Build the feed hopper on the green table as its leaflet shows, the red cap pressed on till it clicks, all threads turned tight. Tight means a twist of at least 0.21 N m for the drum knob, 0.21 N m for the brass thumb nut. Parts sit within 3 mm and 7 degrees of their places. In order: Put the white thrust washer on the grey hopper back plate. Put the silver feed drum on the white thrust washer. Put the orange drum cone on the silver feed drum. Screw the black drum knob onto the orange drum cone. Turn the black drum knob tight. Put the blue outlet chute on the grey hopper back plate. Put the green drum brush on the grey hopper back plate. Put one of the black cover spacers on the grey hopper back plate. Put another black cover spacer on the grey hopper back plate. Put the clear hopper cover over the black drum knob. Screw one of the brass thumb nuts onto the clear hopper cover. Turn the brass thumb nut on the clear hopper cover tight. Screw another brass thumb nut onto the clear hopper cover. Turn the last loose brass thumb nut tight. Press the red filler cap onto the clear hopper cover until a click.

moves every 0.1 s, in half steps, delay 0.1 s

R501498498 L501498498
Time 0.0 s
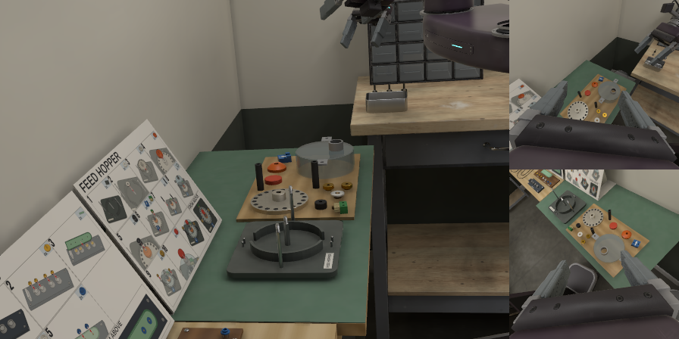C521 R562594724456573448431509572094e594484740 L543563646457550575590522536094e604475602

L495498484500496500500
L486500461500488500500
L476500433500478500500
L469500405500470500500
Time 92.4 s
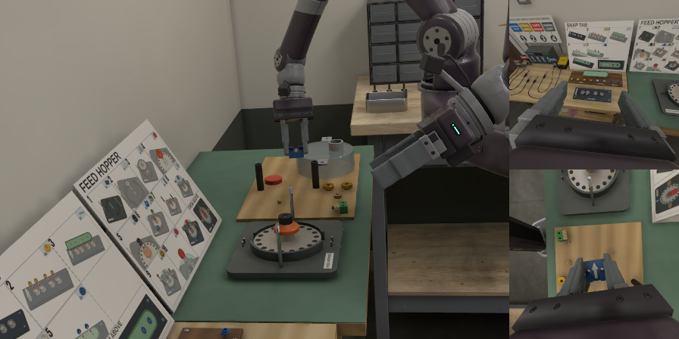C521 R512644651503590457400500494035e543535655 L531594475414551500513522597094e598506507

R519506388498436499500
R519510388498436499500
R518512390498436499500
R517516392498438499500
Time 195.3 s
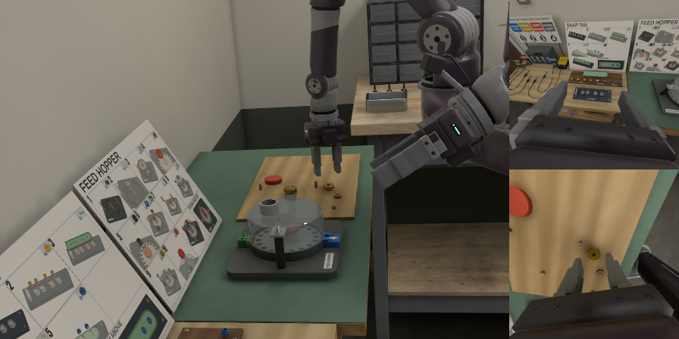C521 R531665669500600500598500521042e543540659 L531594475414551500513522597094e598505506

R500542500
R500536500
R501524498
R503512499
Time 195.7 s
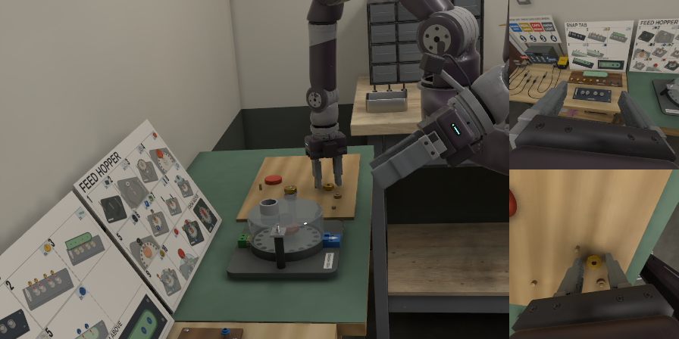C521 R531673669500600500598500521042e541546661 L531594475414551500513522597094e598505506

hold
R502500501
R500498500
R500498500500500500460
R500498500500500500460
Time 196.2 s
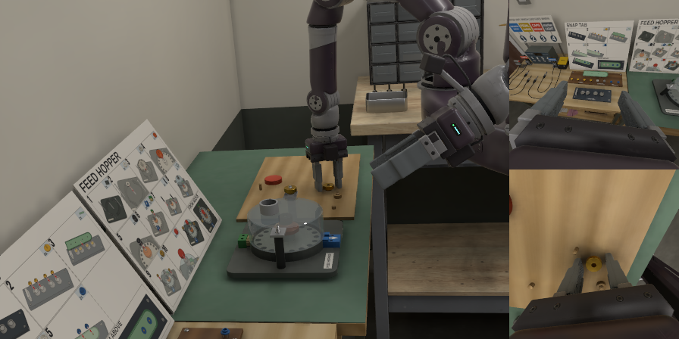C521 R531673669500600500598500521042e541547661 L531594475414551500513522597094e598505506

R502498501500500500470
hold
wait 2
R500482494500498500500
R497466484500494500500
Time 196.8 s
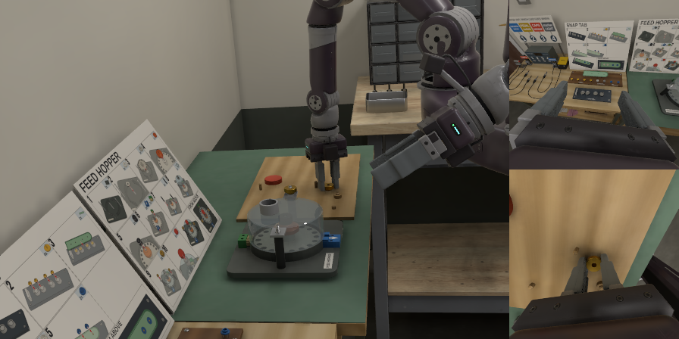C521 R531673669500600500598500521027e541546661 L531594475414551500513522597094e598505506

R491454459500484500500
R483448433500474500500
R476444414500466500500
R472442406500462500500
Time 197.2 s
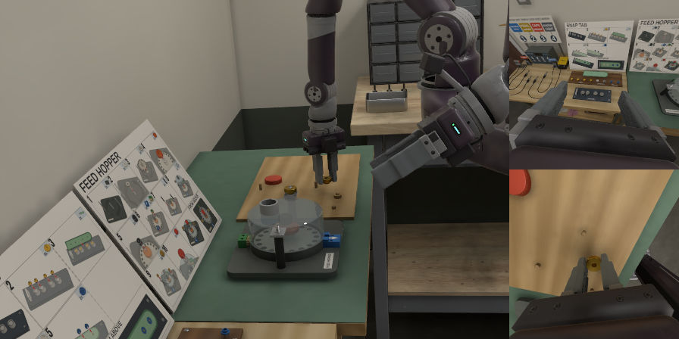C521 R529665662500600500595500531027e541539654 L531594475414551500513523597094e598505506

R472442402498460499500
R472444402498460499500
R474448403498462499500
R474452403498462499500
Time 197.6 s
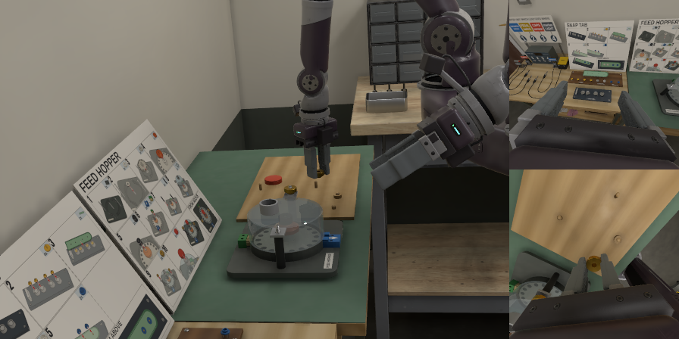C521 R522652640500600501581499559027e541526632 L531594475414551500513522597094e598505506

R473456400496460499500
R472462402496460499500
R472470402498460499500
R472476402498460499500
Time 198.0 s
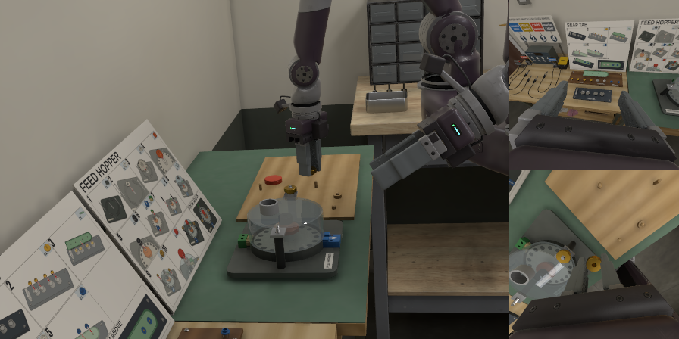C521 R516644620500600501561499579027e542521618 L531594475414551500513522597094e598505506

R472484402498460499500
R472490402498460499500
R472496402498460499500
R472500402496460499500
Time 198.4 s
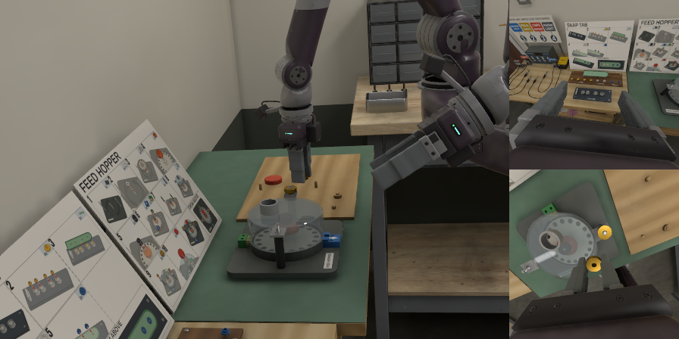C521 R510641602500600502540498592027e542522609 L531594475414551500513522597094e598505506

R472504402496460501500
R472506402497460501500
R472506406497462501500
R474506413498466499500
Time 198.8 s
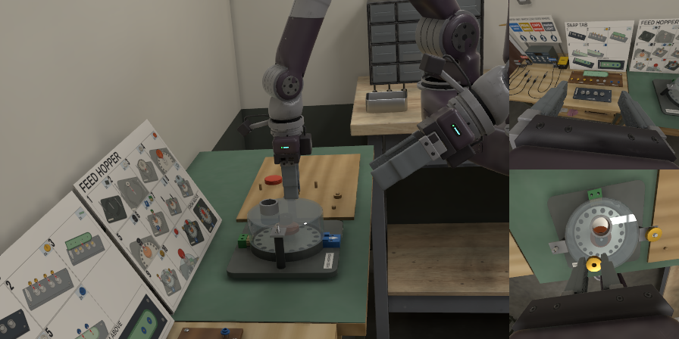C521 R503642580501600501509499600027e539528595 L531594475414551500513522597094e598505506

R481512437497474501500
R489516463497484501500
R497514484
R499506496
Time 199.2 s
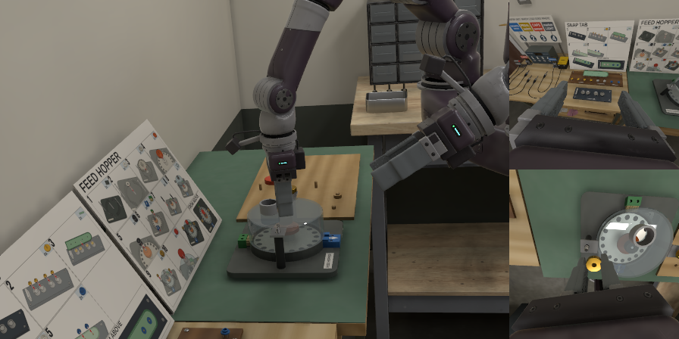C521 R499645568500600501492499600027e538533589 L531594474414551500513522597094e598505506

hold
hold
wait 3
R503498505
hold
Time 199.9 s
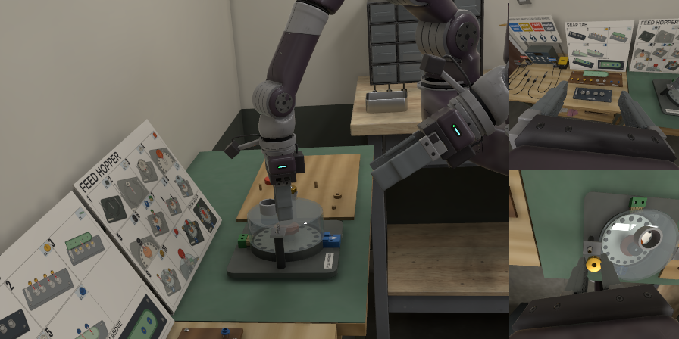C521 R499646567500600500492500600027e538534589 L531594475414551500513522597094e598505506

hold
hold
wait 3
R489500496
R476502490
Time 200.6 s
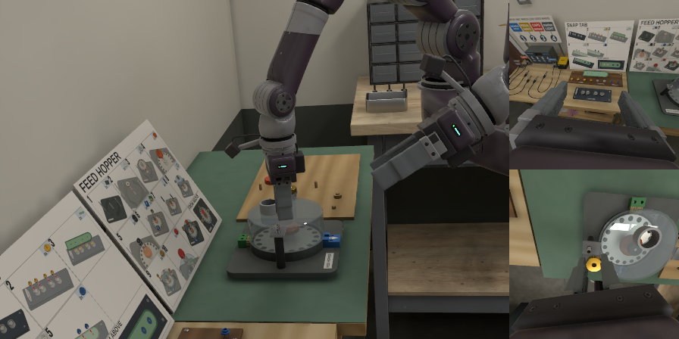C521 R499646568500600500492500600027e538534589 L531594475414551500513522597094e598505506

R478506490
R489510494
R498514499
R502514501
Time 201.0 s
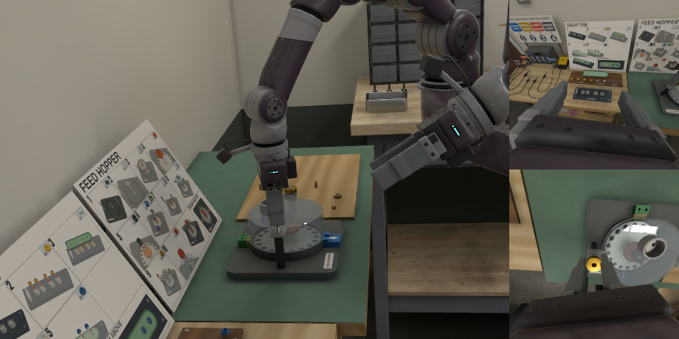C521 R495648566501600500492500600027e535538588 L531594475414551500513522597094e598505506

R501516503
R501516503
R501512503
hold
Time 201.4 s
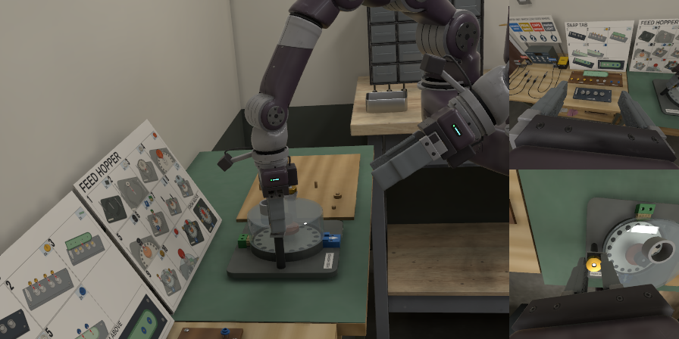C521 R495651566500600500492500600027e534540588 L531594475414551500513522597094e598505506

R499504502
hold
hold
R499504502499546502500
R499504502499592502500
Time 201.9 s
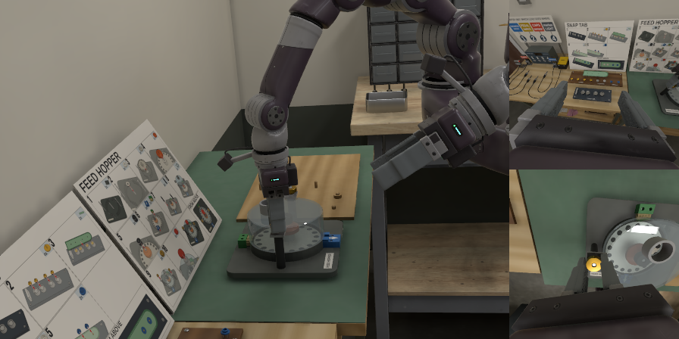C521 R495651566500600500495500600027e534540587 L531594475414551500513522597094e598505506

R499504502500614500500
R499504502500616500500
R499504502500618500500
R499504502500616500500
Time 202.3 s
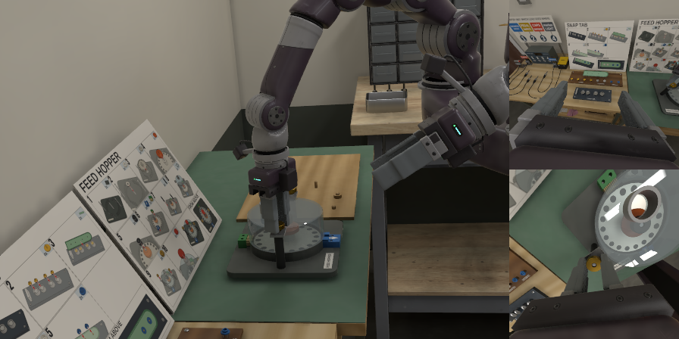C521 R495651566500600500576500565027e534540587 L531594475414551500513522597094e598505506

R499504502499616502500
R499504502499618502500
R499504502498618499500
R499504502498616499500
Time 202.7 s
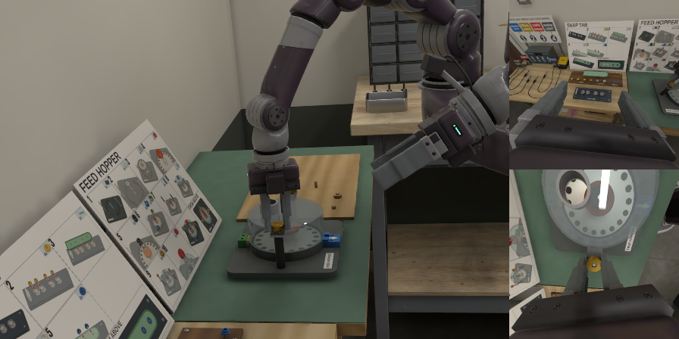C521 R495651566500600501600500498027e534540587 L531594475414551500513522597094e598505506

R499504502500616500500
R499504502500616500500
R499504502499618502500
R499504502497618501500
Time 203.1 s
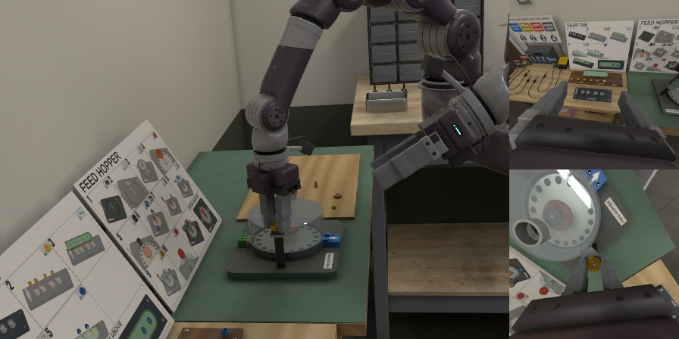C521 R496651566500600501566500425027e534540587 L531594475414551500513522597094e598505506

R499504502497618501500
R499504502498618499500
R499504502500618500500
R499504502500616500500
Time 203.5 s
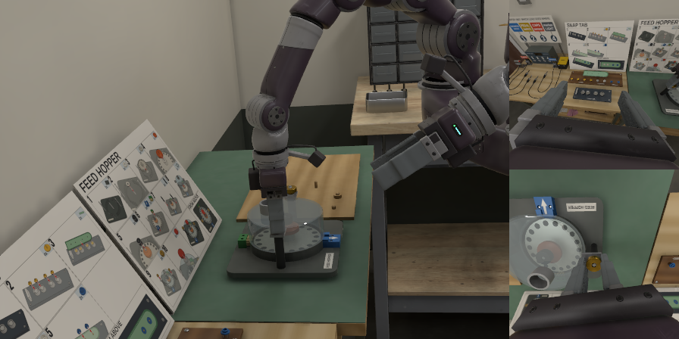C521 R496651566500600501477501403027e534540587 L531594475414551500513522597094e598505506

R499502502497616501500
R499502502497618501500
R499502502500618500500
R499502502500618500500
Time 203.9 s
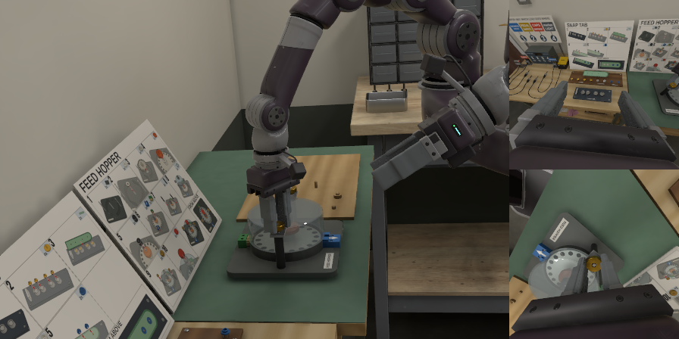C521 R495651566500600500413501451027e534540587 L531594475414551500513522597094e598505506

R499502502499616502500
R499502502499618502500
R499502502499618502500
R499502502499610502500
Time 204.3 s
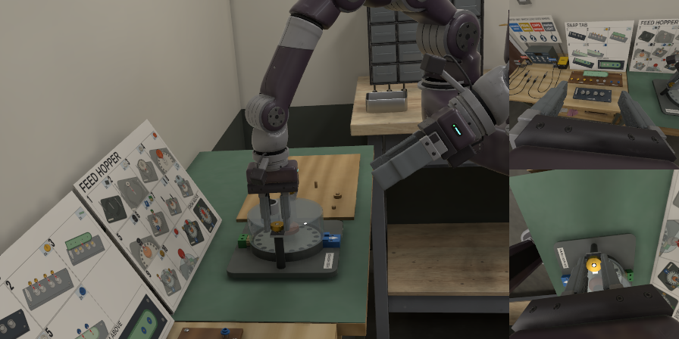C521 R495651566500600500405500532027e534540587 L531594475414551500513522597094e598505506

R499502502499570502500
R499502502499528502500
hold
hold
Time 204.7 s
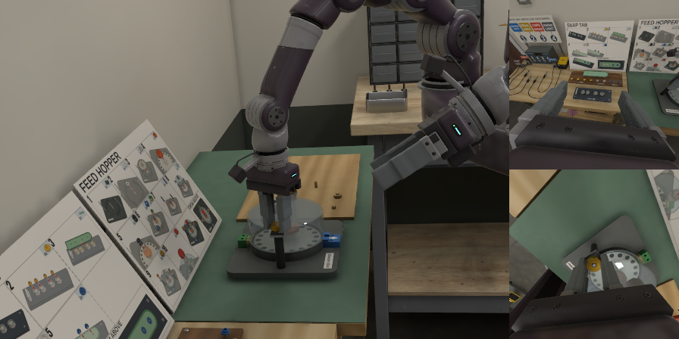C521 R495651566500600500420500560027e534540587 L531594475414551500513522597094e598505506

R499502502500500500511
hold
hold
hold
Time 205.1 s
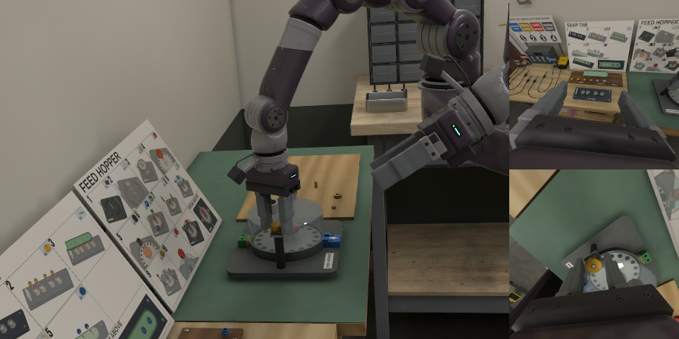C521 R495652566501600500420500560038e534541587 L531594475414551500513522597094e598505506

R504498501499494502500
R504498501499456502500
R501498503500414500500
R501498503500392500500
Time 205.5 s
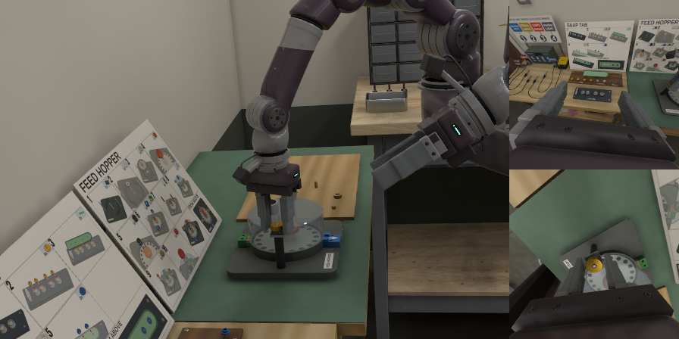C521 R495652566500600500405500533038e534540587 L531594475414551500513522597094e598505506

R501498503500390500500
R501498503500388500500
R501498503500388500500
R501498503500388500500
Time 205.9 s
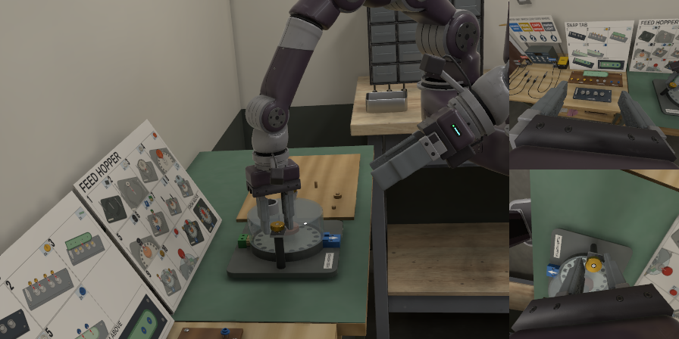C521 R495652566500600500411500455038e534540588 L531594475414551500513522597094e598505506

R501498503500388500500
R501500503500388500500
R502500501500390500500
R502498501500390500500
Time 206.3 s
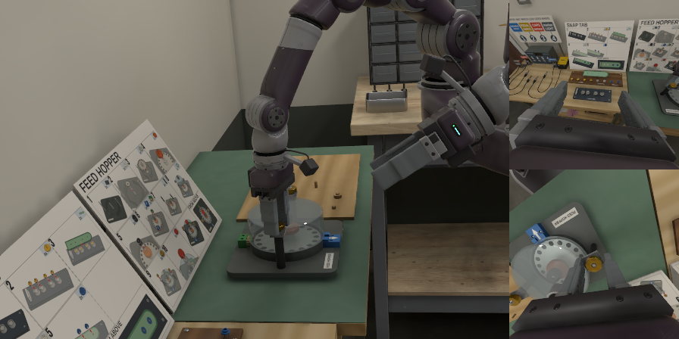C521 R495652566500600500462500408038e534540588 L531594475414551500513522597094e598505506

R502498501502388501500
R501498503502388501500
R501498503500388500500
R501498503500388500500
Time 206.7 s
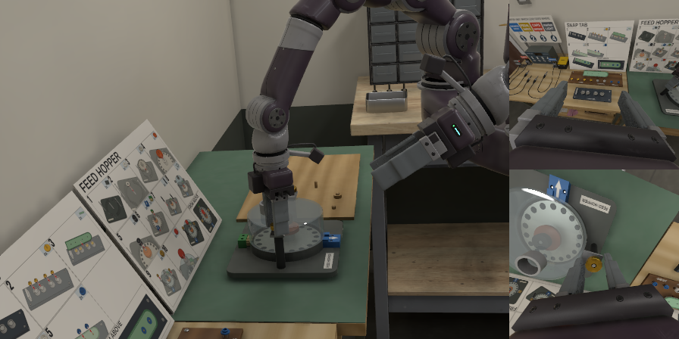C521 R495652566500600500549500413038e534540587 L531594475414551500513522597094e598505506

R501498503500388500500
R501498503500388500500
R501498503500390500500
R502500501502390501500
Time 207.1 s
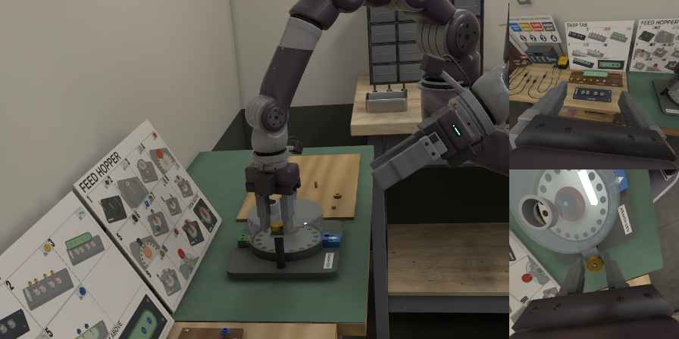C521 R495652566500600500597500475038e534540588 L531594475414551500513522597094e598505506

R502500501502388501500
R501498503500388500500
R501496503500388500500
R501498503500388500500
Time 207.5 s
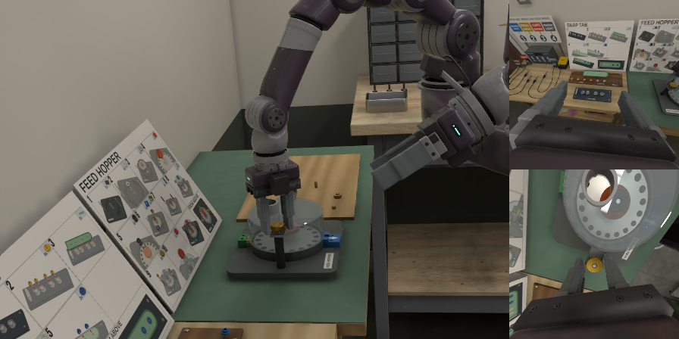C521 R495652566500600500590500544038e534541587 L531594475414551500513522597094e598505506

R501498503500388500500
R501498503500390500500
R501498503500388500500
R502498501500388500500
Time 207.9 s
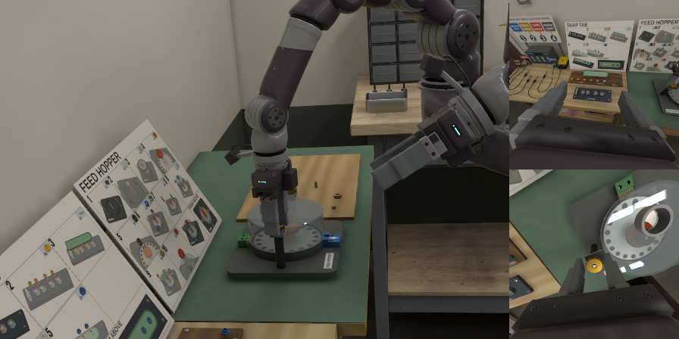C521 R495652566500600501530499595038e534541587 L531594475414551500513522597094e598505506

R502498501500396500500
R501498503499434502500
R501498503497474501500
hold
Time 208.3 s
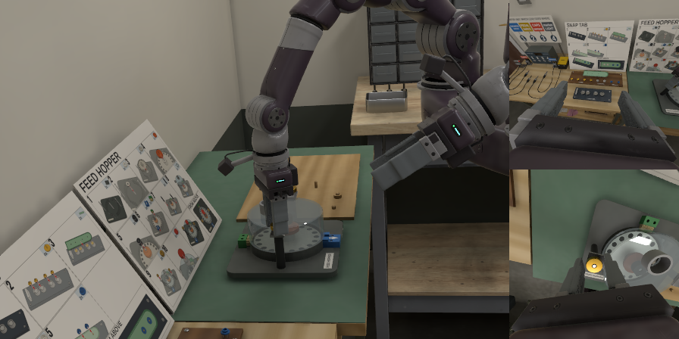C521 R495652566500600500471500596038e535540588 L531594475414551500513522597094e598505506

R501500503500500500463
hold
hold
hold
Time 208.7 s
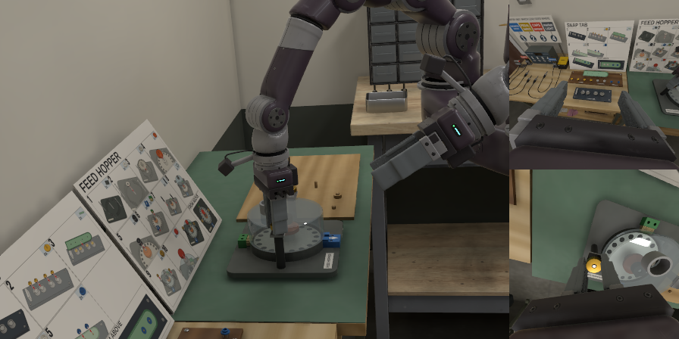C521 R495652566500600500470500596027e535540587 L531594475414551500513522597094e598505506

R501498503500508500500
R501498503500548500500
R501498503500590500500
R501498503500610500500
R501498503500614500500
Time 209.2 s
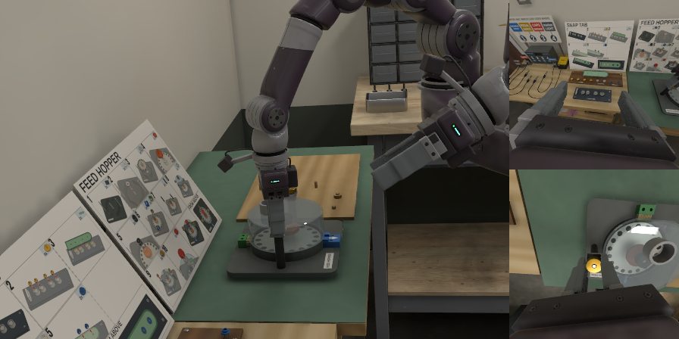C521 R495652566500600500513500599027e535540587 L531594475414551500513522597094e598505506

R502498501498616499500
R502498501498616499500
R502498501500616500500
R502498501500616500500
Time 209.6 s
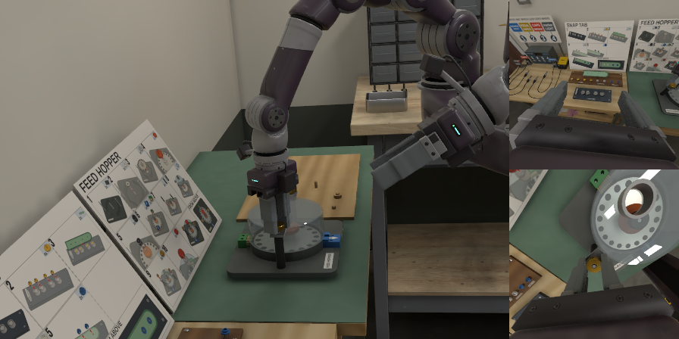C521 R495652566500600500576500565027e534541588 L531594475414551500513522597094e598505506

R502498501500616500500
R500498500497616501500
R500498500497614501500
R500498500500616500500
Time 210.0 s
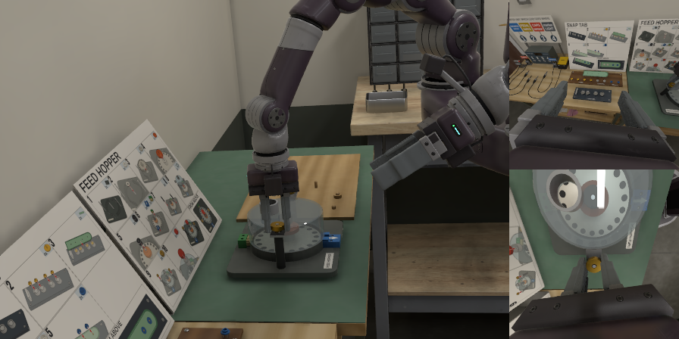C521 R496652566500600500597500478027e535541588 L531594475414551500513522597094e598505506

R500498500500616500500
R500498500499616502500
R500498500497616501500
R499498502497616501500
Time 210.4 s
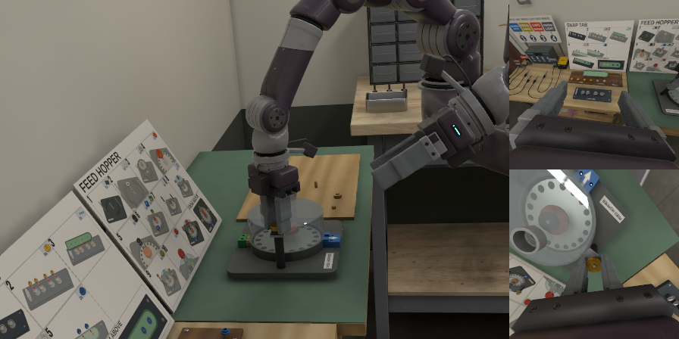C521 R496652566500600501549501413027e535541587 L531594475414551500513522597094e598505506

R499498502499616502500
R499498502500616500500
R499498502497616501500
R499498502497616501500
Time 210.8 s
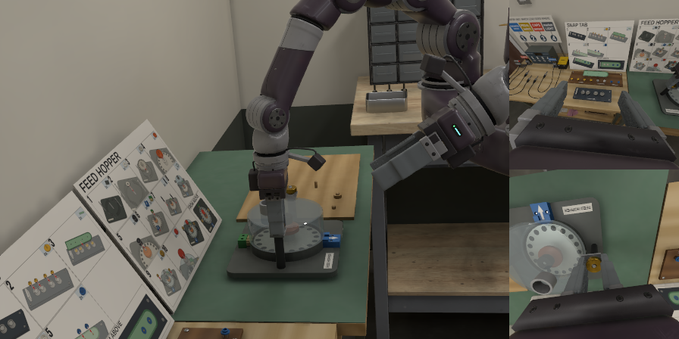C521 R496652566501600501468501405027e535541587 L531594474414551500513522597094e598505506

R499498502499616502500
R499498502499616502500
R499496502499616502500
R499496502497614501500
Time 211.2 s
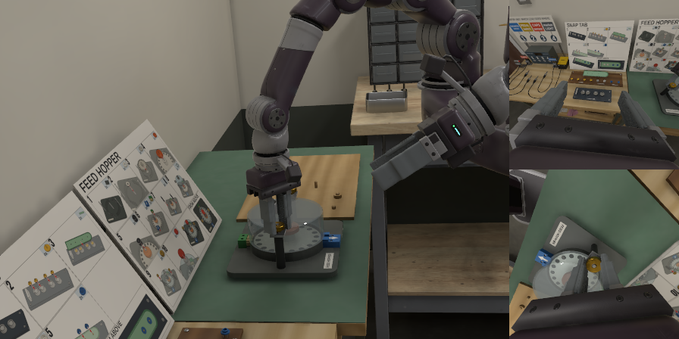C521 R496652566500600501408501460027e535541587 L531594475414551500513522597094e598505506

R499496502499614502500
R499496502499616502500
R501496503499616502500
R501496503499608502500
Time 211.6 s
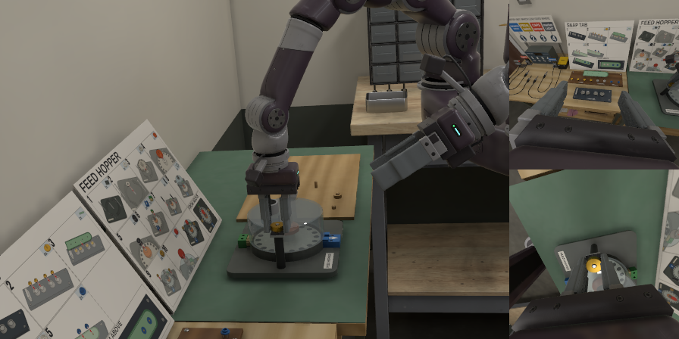C521 R495652566500600500409500541027e535541588 L531594475414551500513522597094e598505506

R501496503500570500500
R501496503500528500500
hold
hold
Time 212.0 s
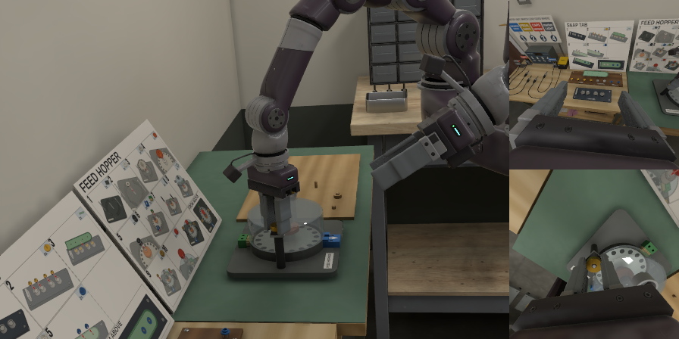C521 R495652566500600500433500575027e535541588 L531594475414551500513522597094e598505506

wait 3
R501494503
hold
hold
R501494503500500500511
hold
hold
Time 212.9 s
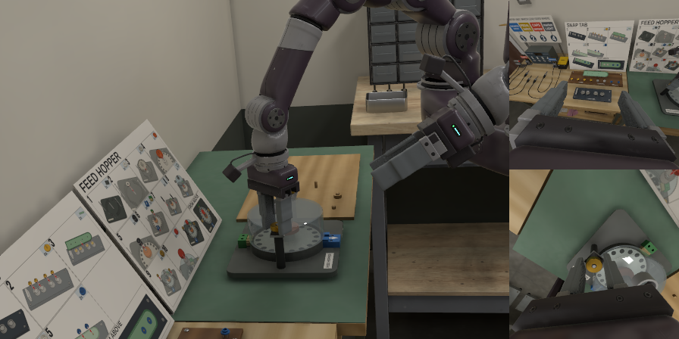C521 R495651566500600500433500575038e535540588 L531594475414551500513522597094e598505506

hold
R501500503500474500500
R501500503500430500500
R503498503500398500500
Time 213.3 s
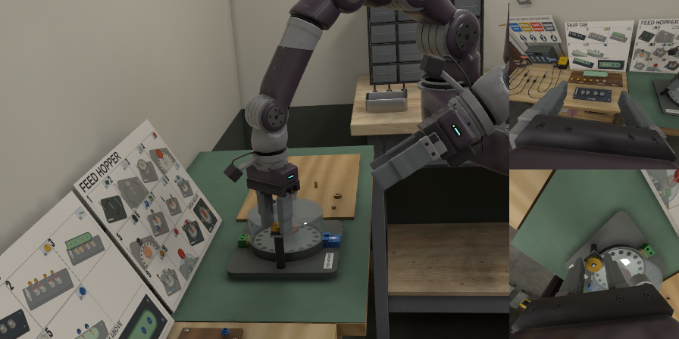C521 R495651566500600500424500565038e535540588 L531594475414551500513522597094e598505506

R503498503500386500500
R501498503500384500500
R502498501500384500500
R502498501500384500500
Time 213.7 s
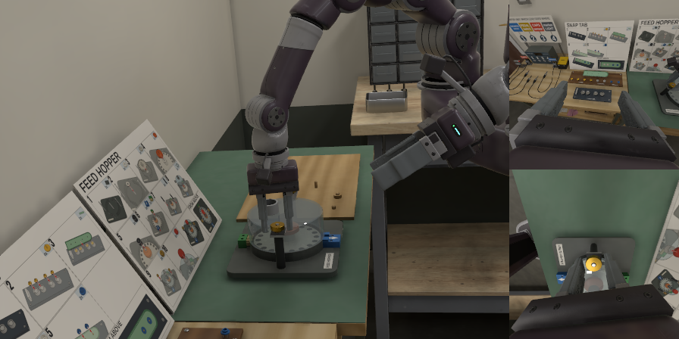C521 R495651566500600500401500489038e535540588 L531594475414551500513522597094e598505506

R501498503500384500500
R501498503500386500500
R501498503500386500500
R501500503500384500500
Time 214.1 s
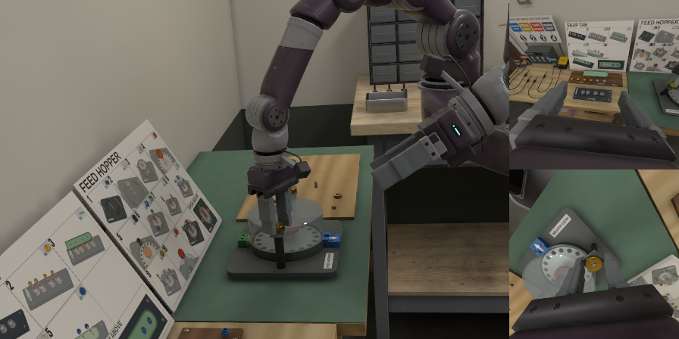C521 R495651566500600500441500419038e535540588 L531594475414551500513522597094e598505506

R501500503500384500500
R501498503500384500500
R502498501500384500500
R502498501500386500500
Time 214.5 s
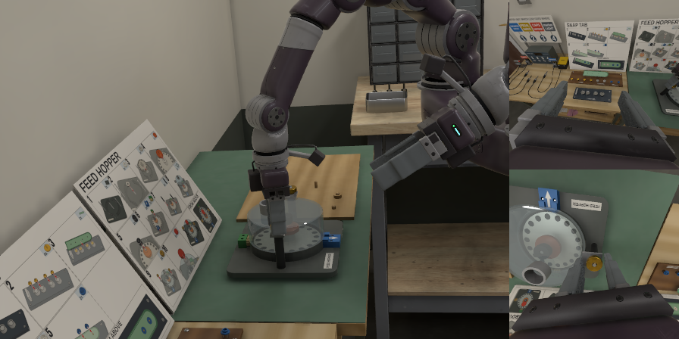C521 R495652566500600500531500405038e535540588 L531594475414551500513522597094e598505506

R501498503502386501500
R501498503502384501500
R501498503500384500500
R501498503500384500500
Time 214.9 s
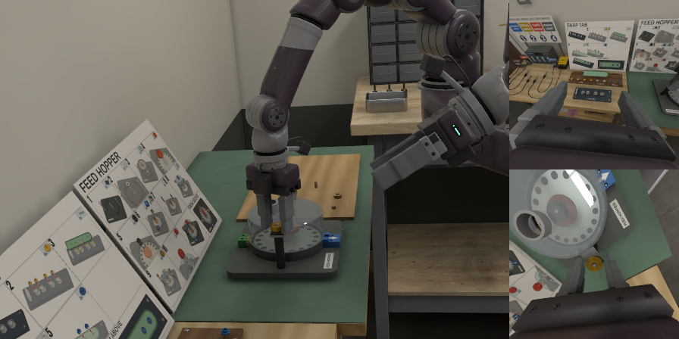C521 R495652566500600500586500450038e535540588 L531594475414551500513522597094e598505506

R501498503500384500500
R502498501500384500500
R502498501500384500500
R503498503500386500500
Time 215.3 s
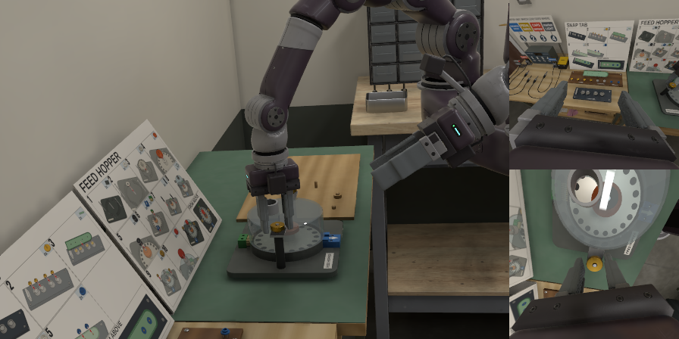C521 R495651566500600500592500540038e535541588 L531594475414551500513522597094e598505506

R503498503500386500500
R501498503499384502500
R502500501499384502500
R501500503500384500500
